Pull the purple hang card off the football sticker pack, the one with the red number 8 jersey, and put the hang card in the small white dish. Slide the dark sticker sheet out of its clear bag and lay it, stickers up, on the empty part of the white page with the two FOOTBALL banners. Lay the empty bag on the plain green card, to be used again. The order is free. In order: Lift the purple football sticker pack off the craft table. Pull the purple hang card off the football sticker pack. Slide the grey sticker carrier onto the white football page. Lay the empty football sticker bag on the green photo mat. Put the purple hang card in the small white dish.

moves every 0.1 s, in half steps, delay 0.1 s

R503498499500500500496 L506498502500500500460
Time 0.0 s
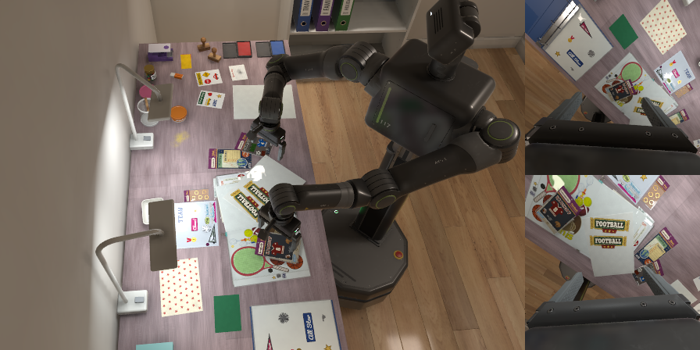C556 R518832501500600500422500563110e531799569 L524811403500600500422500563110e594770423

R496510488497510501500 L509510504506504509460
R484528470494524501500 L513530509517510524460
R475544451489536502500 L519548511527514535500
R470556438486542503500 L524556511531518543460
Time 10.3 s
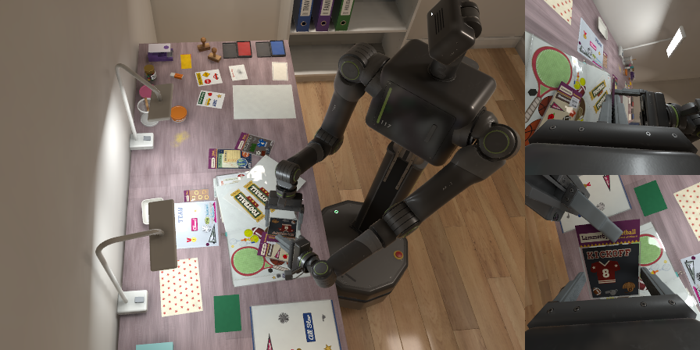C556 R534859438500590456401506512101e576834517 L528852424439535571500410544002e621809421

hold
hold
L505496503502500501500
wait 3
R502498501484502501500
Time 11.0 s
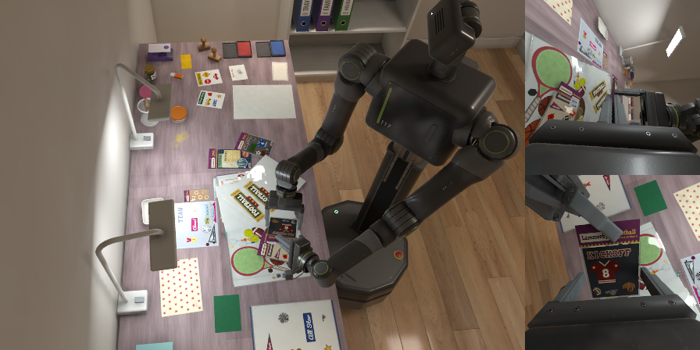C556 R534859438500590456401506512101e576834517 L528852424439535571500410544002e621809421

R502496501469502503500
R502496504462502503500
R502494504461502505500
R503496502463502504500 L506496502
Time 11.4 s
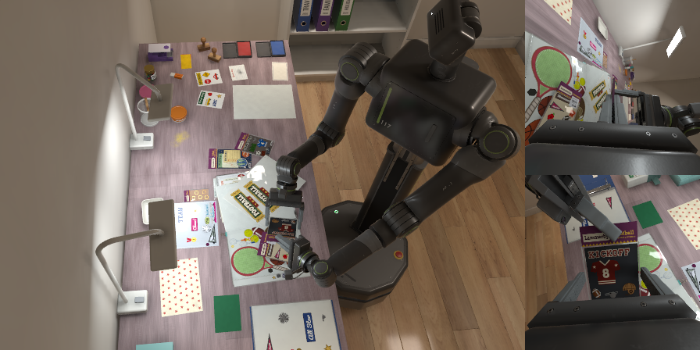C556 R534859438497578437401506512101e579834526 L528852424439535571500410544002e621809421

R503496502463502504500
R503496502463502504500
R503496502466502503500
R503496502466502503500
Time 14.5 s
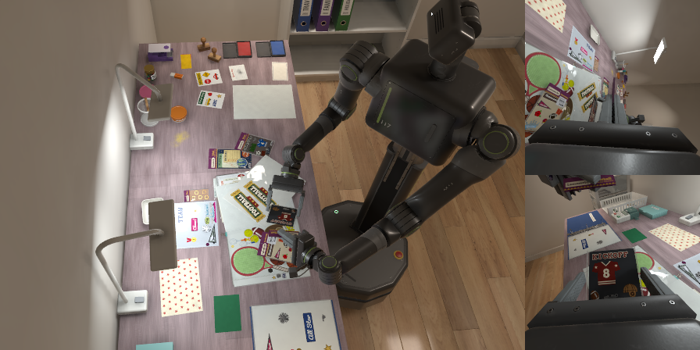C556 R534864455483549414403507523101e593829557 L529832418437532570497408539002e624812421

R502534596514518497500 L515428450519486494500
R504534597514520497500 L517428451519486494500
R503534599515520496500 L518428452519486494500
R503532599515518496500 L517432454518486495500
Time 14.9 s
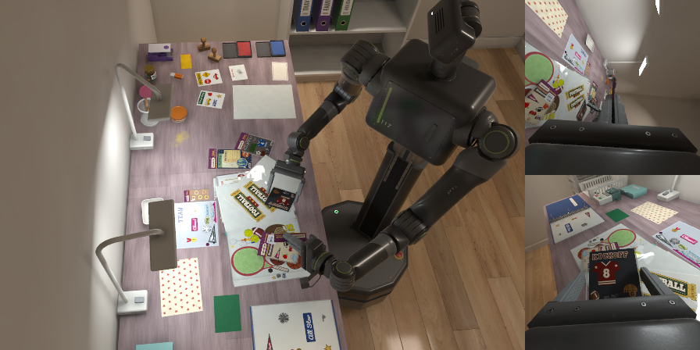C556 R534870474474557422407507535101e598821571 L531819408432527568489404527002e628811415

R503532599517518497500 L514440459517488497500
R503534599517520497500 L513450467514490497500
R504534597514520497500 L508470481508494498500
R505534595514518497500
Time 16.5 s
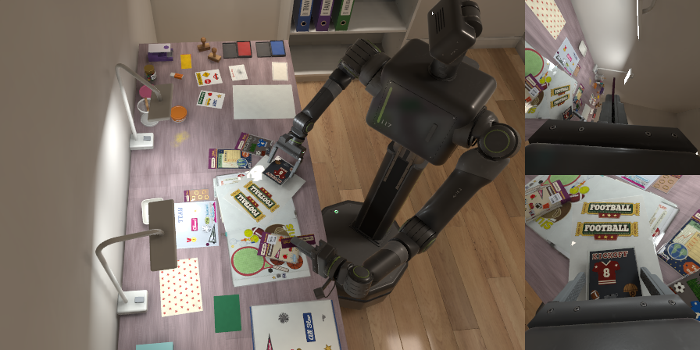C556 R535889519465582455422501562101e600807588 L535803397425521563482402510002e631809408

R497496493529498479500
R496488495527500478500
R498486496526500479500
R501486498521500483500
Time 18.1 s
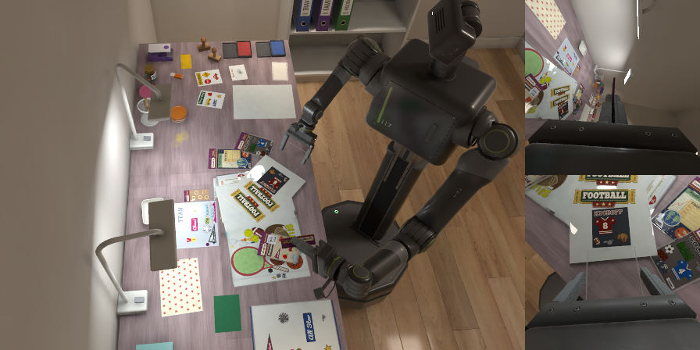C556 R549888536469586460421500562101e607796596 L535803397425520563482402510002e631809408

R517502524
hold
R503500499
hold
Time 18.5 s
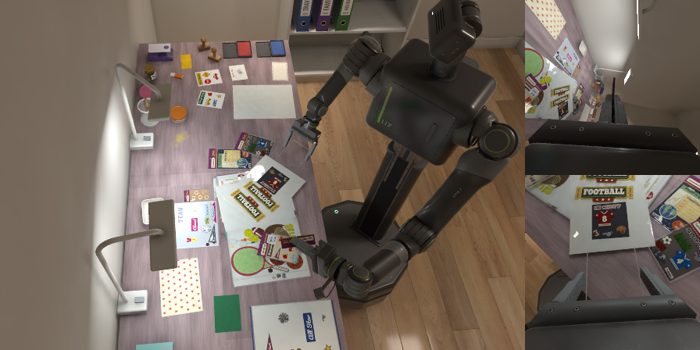C556 R552889540467584457421501562101e611793598 L535803397425521563482402510002e631809408

hold
hold
R502466501
R501436496
R490434469
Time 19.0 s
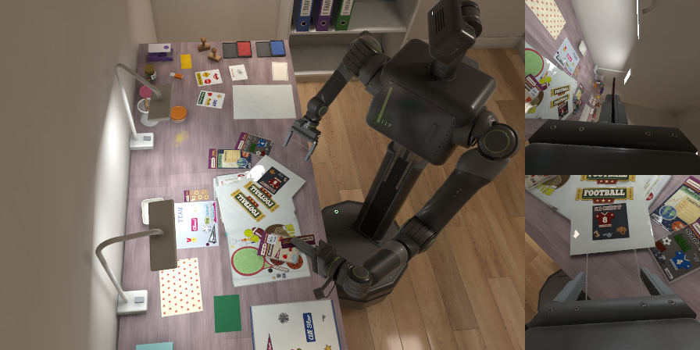C556 R552888540467584457421501562101e611791599 L535803397425520563482402510002e631809408

R479446439499498502500
R469462418498496503500
R465476406496496502500
R465482403497496501500
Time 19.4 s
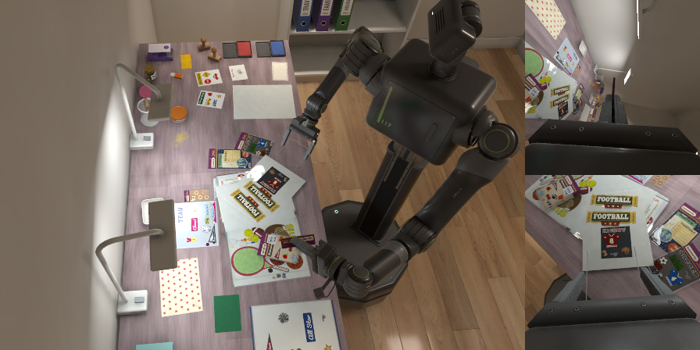C556 R547874529467584456420500561101e607791600 L535803397425520563482402510002e631809408

R465482403497496501500
R465482403497496501500
R466482401498494503500
R465482403498494503500
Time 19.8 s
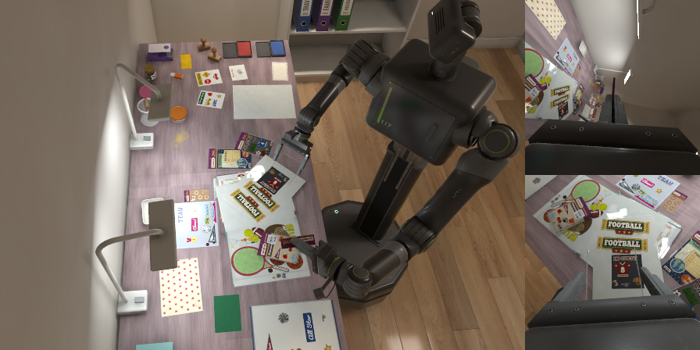C556 R538871507468583454419501558101e601808588 L535803397425521563482402510002e631809408

R466482404497496501500
R466482404497496501500
R465482403499496502500
R465482403499496502500
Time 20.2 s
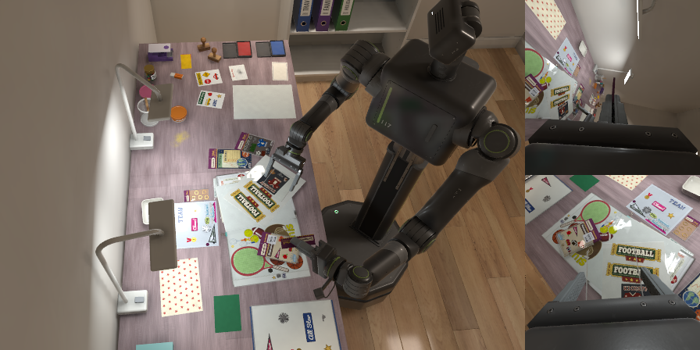C556 R531868488468581451417501556101e593822570 L535803397425521563482402510002e631809408

R466482404497496501500
R466480404496496502500
R465480406498496503500
R465482403499496502500
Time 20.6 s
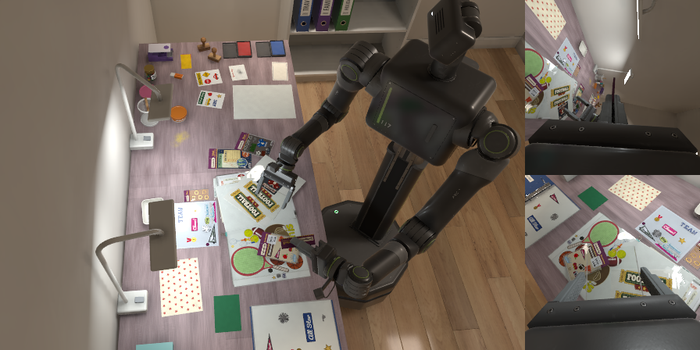C556 R522864464469580449415501553101e583831549 L535803397425521563482402510002e631809408

R465482403497496501500
R466480404496496502500
R465480406498496503500
R465480406498496503500
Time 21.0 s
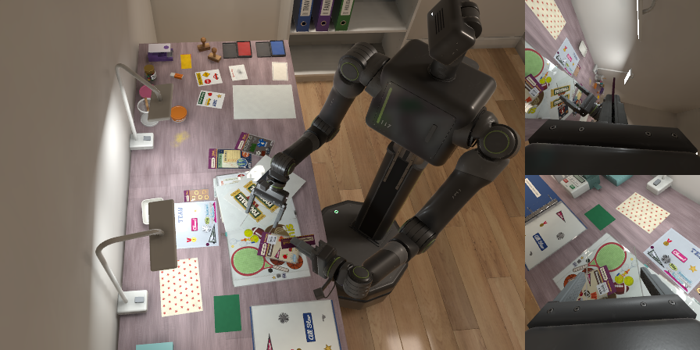C556 R513860442470579446413501550101e573834529 L535803397425521563482402510002e631809408

R466482404497496501500
R466482404497496501500
R465480406496496502500
R465480406498496503500
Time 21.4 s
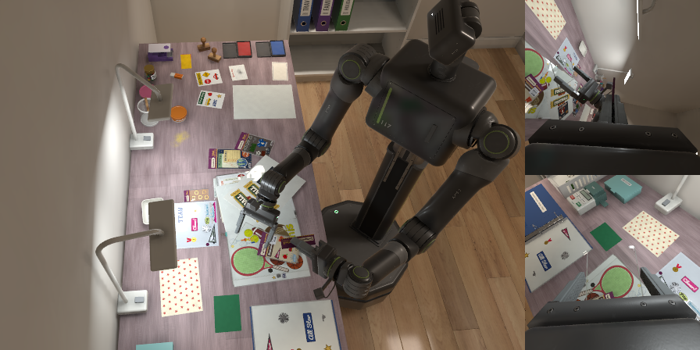C556 R505856421471578444412501547101e563830509 L535803397425520563482402510002e631810408

R465480406499496502500
R466480404497496501500
R465480406496496502500
R465480406496496502500
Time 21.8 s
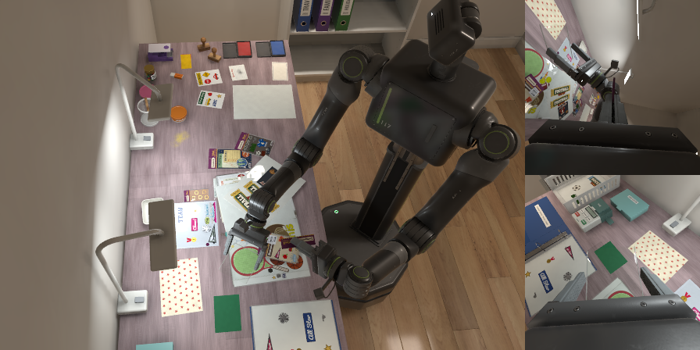C556 R497853399472577442410501544101e553822491 L535803397425520563482402510002e631810408

R467482407497496501500
R472482418499496502500
R476484435
R488490465499498502500
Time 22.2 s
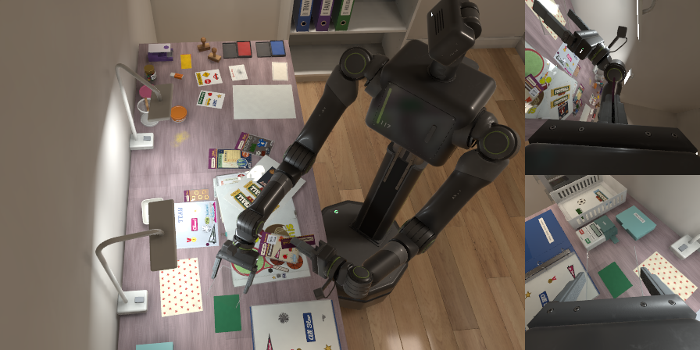C556 R489849379473576440409501541101e544806474 L535803397425520563482402510002e631810408

hold
hold
hold
hold
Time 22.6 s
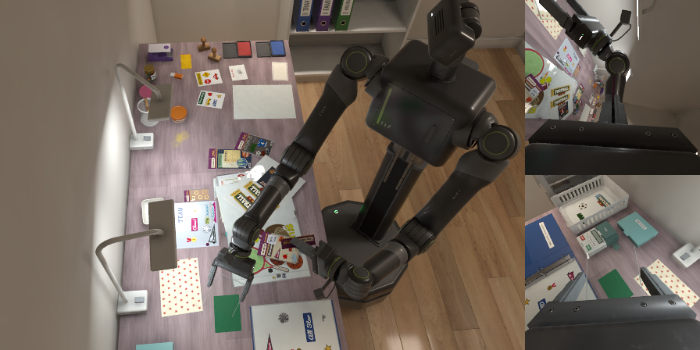C556 R487848374473575440408500540101e542801469 L535803397425520563482402510002e631810408

hold
R503498502
R504498505
hold
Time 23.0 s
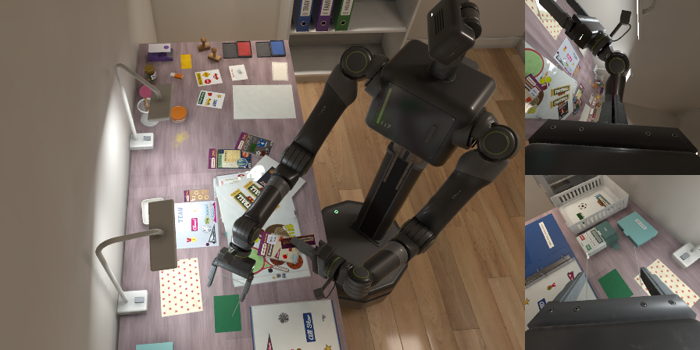C556 R487849374473575440409500540101e542801469 L535803397425520563482402510002e631810408

hold
R503496502
hold
R503500502 L503502502
R503508502e497502493 L503510502e496506495
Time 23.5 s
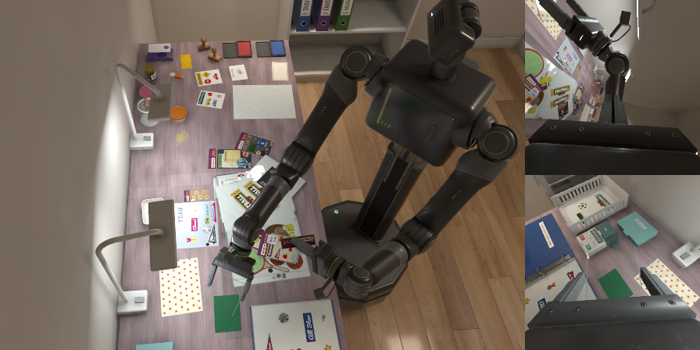C556 R487849374473575440409500540101e542801469 L535803397425520563482402510002e631810408

R503520502e497516493 L503522502e496520495
R503534502e497528493 L502534501e496530495
R503544502e497532493 L502542501e496536495
R503552502e497532491 L502552501e498538496
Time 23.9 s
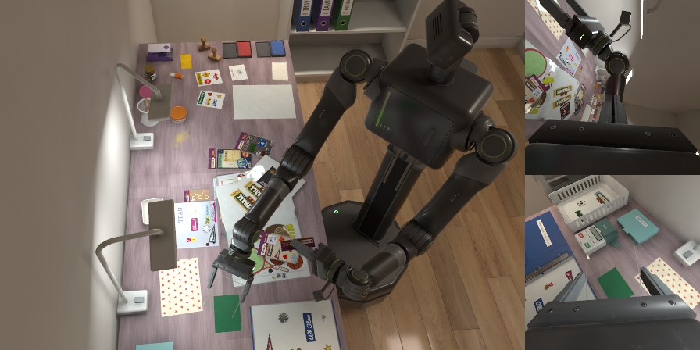C556 R487854374473575440409500540101e542806469 L535808397425520563482402510002e631815408

R503546502e496532492 L503548502e498538496
R503540502e497532493 L502542504e498538496
R502538504e497532493 L502540504e496536495
R502538504e497532493 L503540502e496536495
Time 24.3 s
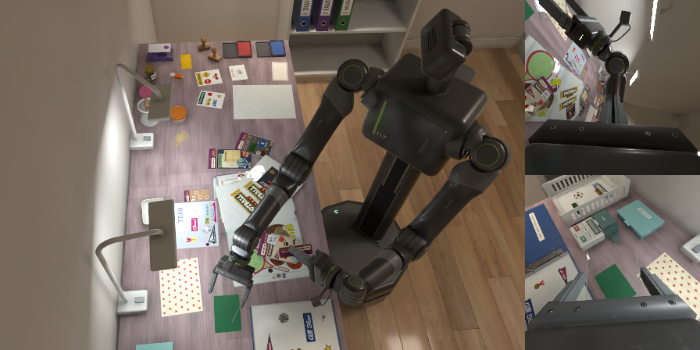C556 R487864374473575439409500540101e542815469 L535818397425520563482402510002e631825409

R503538502e497532493 L502538501e497536493
R503536502e497534493 L502538501e497536493
R503538502e497534493 L503540502e496536495
R502540504e497532493 L503540502e498536496
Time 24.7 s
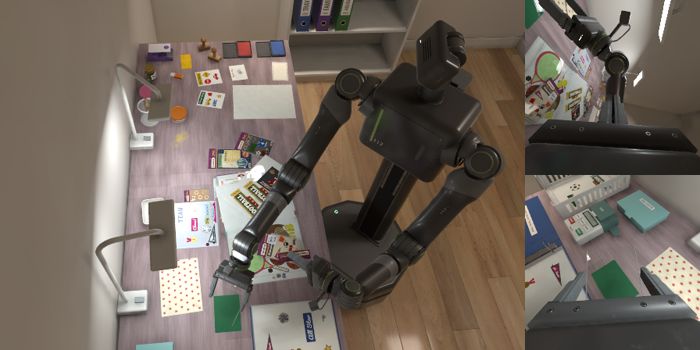C556 R487874374473575440409500540101e542824469 L535828397425520563482402510002e631834408

R503538502e497532493 L503538502e496534495
R503536502e497532493 L502538501e497534493
R503536502e497532493 L502538501e497536493
R503532502e496534495 L502532501e497534493
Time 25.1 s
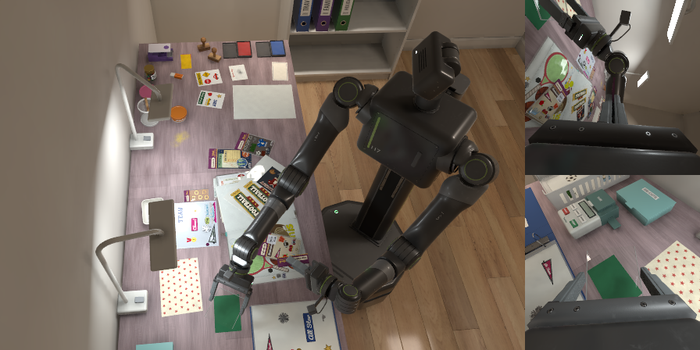C556 R487883374473575440409500540101e542834469 L535837397425520563482402510002e631843408

R503520502e498530496 L503522502e496528492
R502508504e496512495
hold
hold
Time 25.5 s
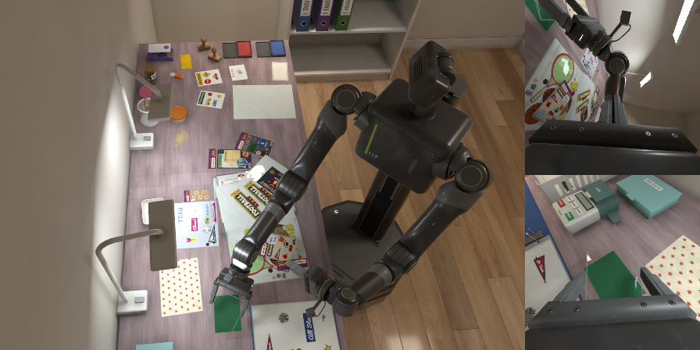C556 R487889374473575440409500540101e542841469 L535843397425520563482402510002e631850408

hold
hold
R503520502498500499500 L502500501
R503540502
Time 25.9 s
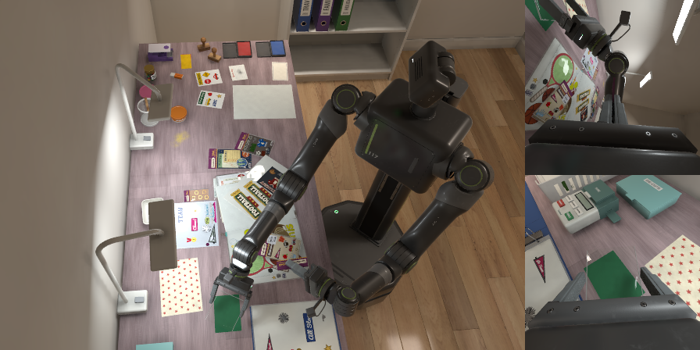C556 R487888374473575440409500540101e542841469 L535843397425520563482402510002e631850408

R503540502
R503526502499500502510
R503512502
hold
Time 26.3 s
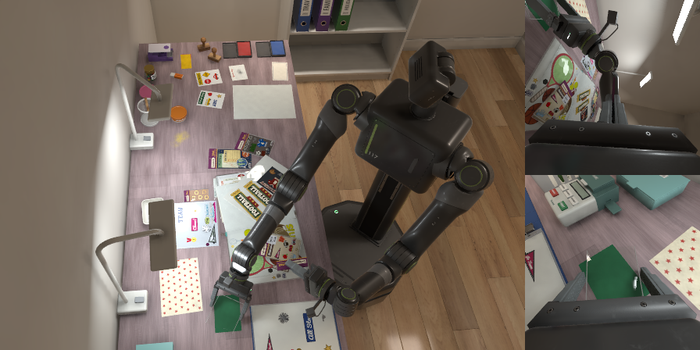C556 R487896374474575439409501540101e542839468 L535843397425520563482402510002e631850408

hold
hold
hold
hold
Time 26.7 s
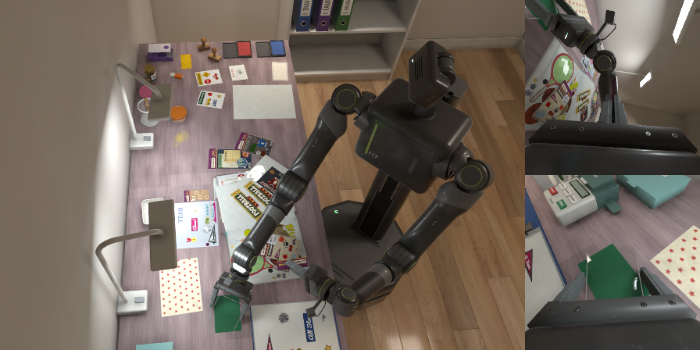C556 R487897374473574439409501540106e542839467 L535843397425520563482402510002e631850408

hold
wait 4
R504494505
hold
hold
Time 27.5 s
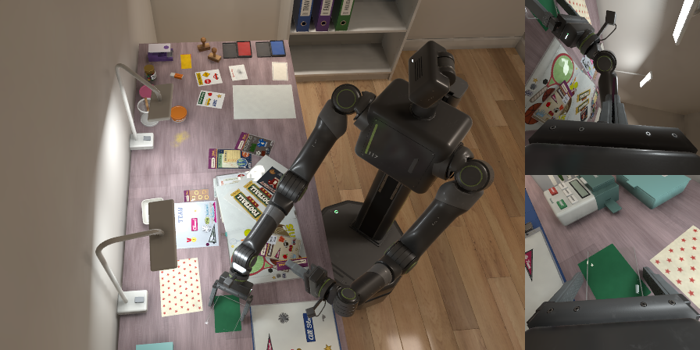C556 R487897374474574439409501540110e542839467 L535843397425520563482402510002e631850408

hold
R503462502
R505428506
R511414527497494498500
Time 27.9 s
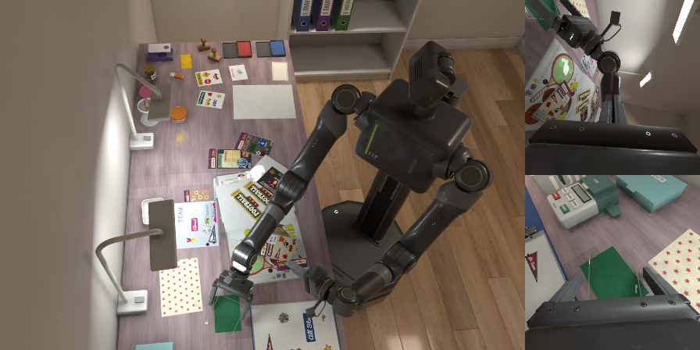C556 R487894374473574439409501540110e542840468 L535843397425520563482402510002e631850408

R518414548493488495500
R525418566492482494500
R529424575489478495500
R530426581487478494500
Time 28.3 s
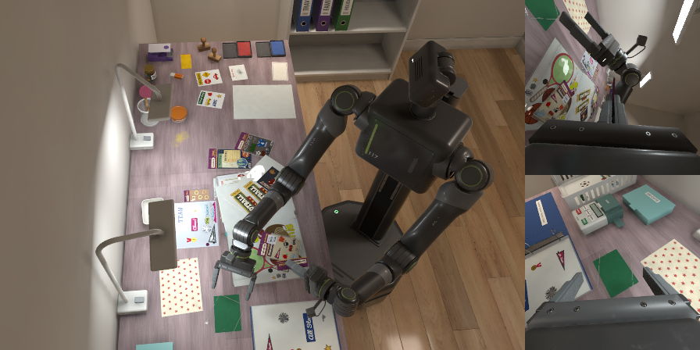C556 R490876383480573434406504533110e541849480 L535843397425520563482402510002e631850408

R531426579487476494500 L498500503
R531426579489476495500 L478506511
R531426579490476493500 L452514521
R530426581488476492500 L438520528
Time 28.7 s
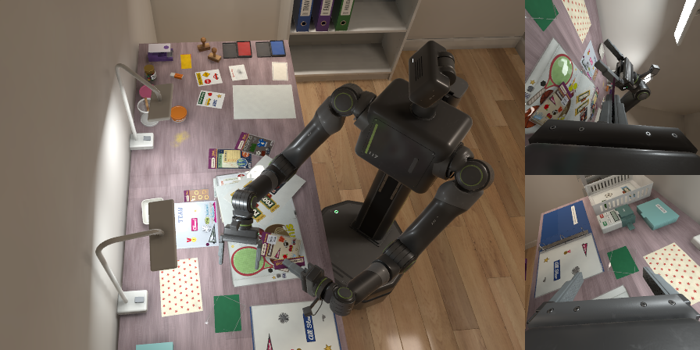C556 R496860401495567426402510516110e535854497 L533843398425520563482402510002e629849409

R530426581487478494500 L433520531
R533426579487476494500 L433520531
R535434565488476492500 L433520527
R529476515492484494500 L437518525
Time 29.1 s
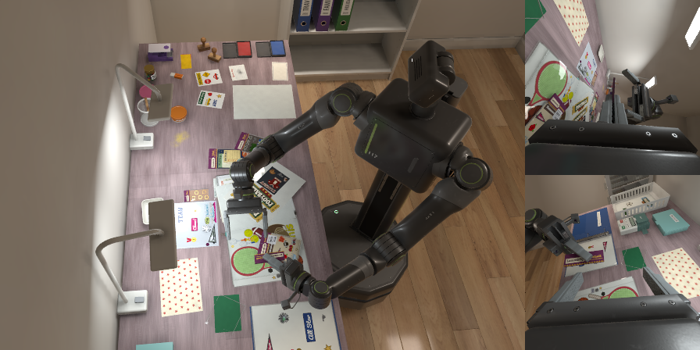C556 R503844418511560421401515498110e525850517 L517848405425520564482402510002e619842411

R521516466 L445516523
R514520461 L470510511
hold
R503498502
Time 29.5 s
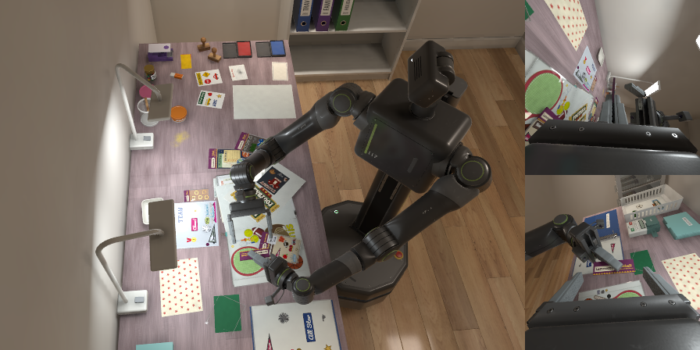C556 R507844416518557420402518490110e526851515 L505852408425520563482402510002e610831411

hold
hold
hold
hold
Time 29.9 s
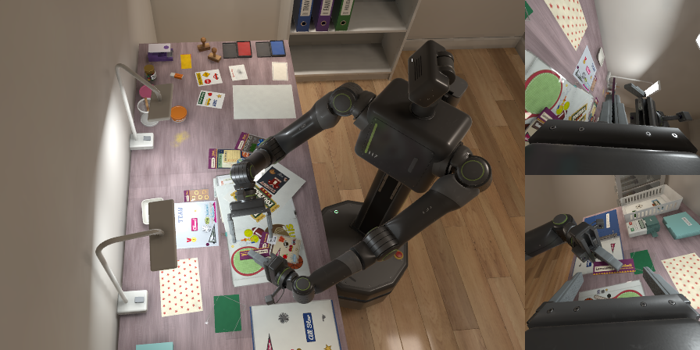C556 R507843417518557420402517491110e526851516 L505852409425521563482402511002e610831411

R503498499
R501498498
R501500498 L508496503
hold
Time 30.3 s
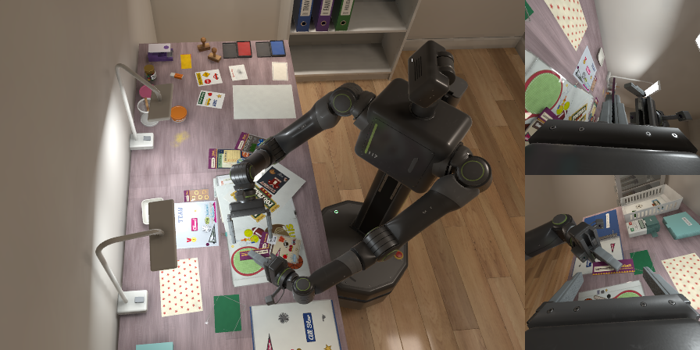C556 R507844416518557420402518491110e526851515 L505852409425521563482402511002e610831411

R503498499
hold
hold
R506510485
R509520470499498502500
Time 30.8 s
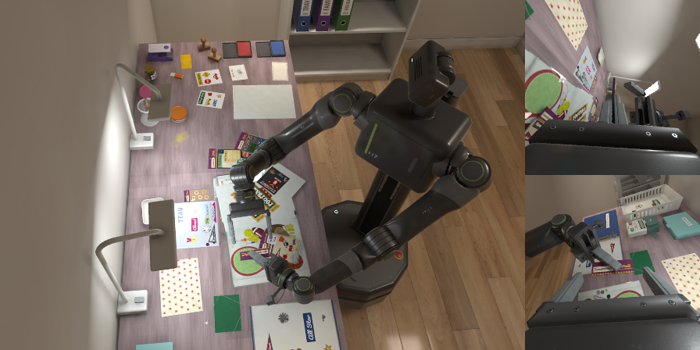C556 R507844416518557420402518491110e526851515 L506852409425521563482402510002e610831411

R511522466
R509518472
R507514478
R507510483
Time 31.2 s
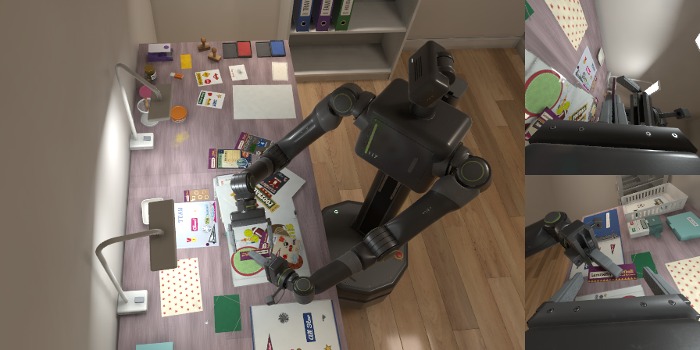C556 R508849409518557420402517490110e530854509 L506852409425520563482402510002e610831411

R505506489
hold
hold
R503498502500500500485
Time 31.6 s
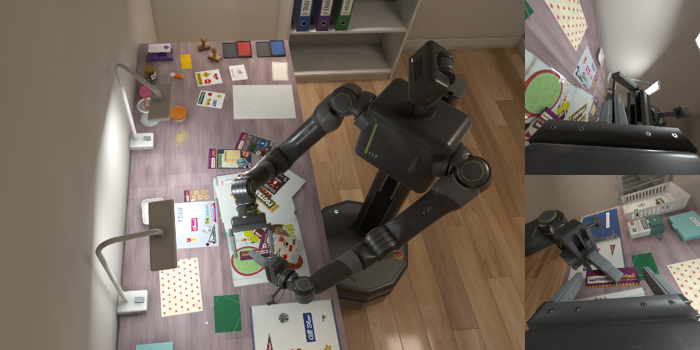C556 R509850407518556420402517490110e532854506 L506852409425521563482402510002e610831411

hold
hold
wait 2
R500498500
R500498500499500502497
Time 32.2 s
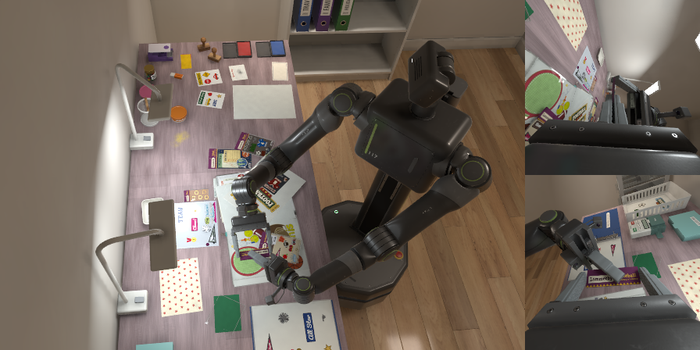C556 R509850407519556420402517489097e532854506 L505852409425521563482402510002e610831411

hold
L508498503
hold
hold
L508498503500500500518
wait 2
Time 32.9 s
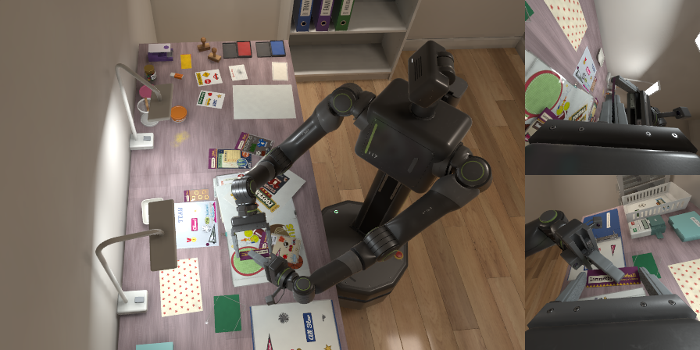C556 R509850407519556419402517489096e532854506 L505852409425520563482402511002e610832411

hold
hold
L506496502
L518492491
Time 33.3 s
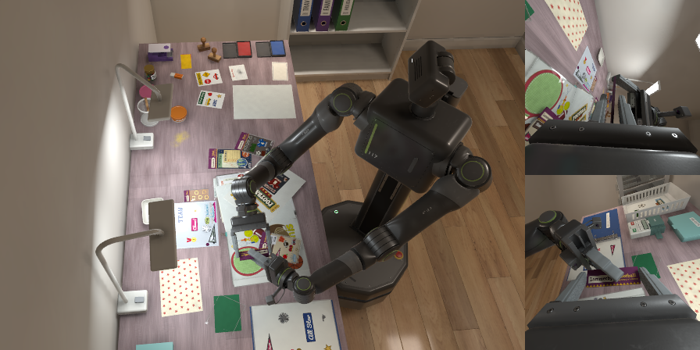C556 R509850407518556419402517489096e532854506 L506852409425521563482402511020e611832411

L545486470
L562482455
L565480450
R490500508502506501500 L549484463
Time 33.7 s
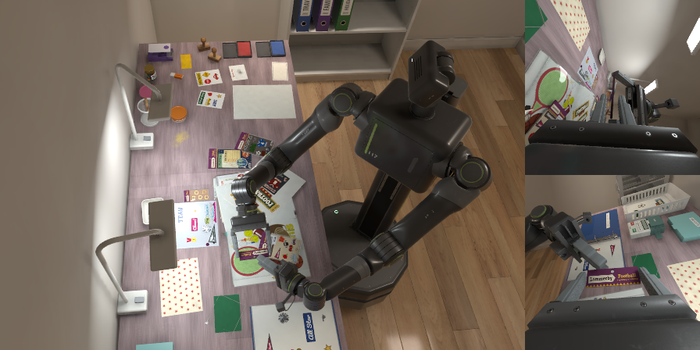C556 R509850407518556419402517489096e532854506 L515849402425521563482402511020e616837409

R464506524504516501500 L525492485
R442512538504526501500
R428516548503532502500
R423516552505534503500
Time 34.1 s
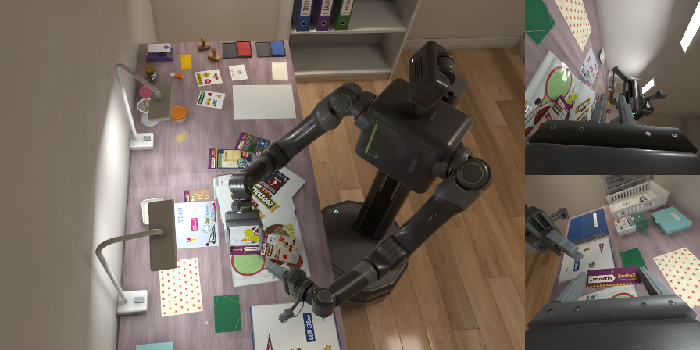C556 R499853412506558419401516504096e530854511 L519848398425521563482402511020e620840407

R423516552506534502500
R423518552506536502500
R422518553505536503500
R422516553505536503500
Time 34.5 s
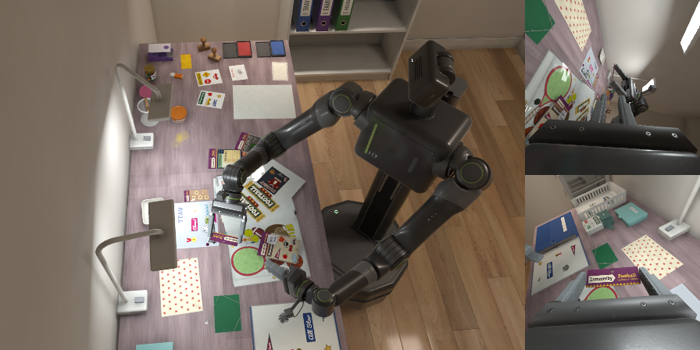C556 R481857424484562423406514531096e527852522 L519848398425521563482402511020e620840407

R422516553506536502500
R422516553506536502500
R423518556505536503500
R423516556505536503500
